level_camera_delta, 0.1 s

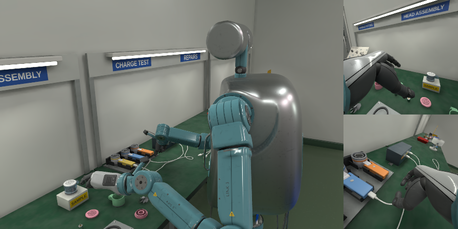R -91 598 1335, -36 92 15, 45 3 89, 11, tips 17 29 106, 17 66 108, 6 44 74. L -257 450 764, -46 62 64, 89 39 26, 57, tips 15 3 125, 15 -96 125, 7 -44 74. Base. Camera 656, -1 26 96, 100 2 0

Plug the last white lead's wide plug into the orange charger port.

R535499512500481499501t500500500i500500500m500500500 L500500500500500500501t500500500i500500500m500500500
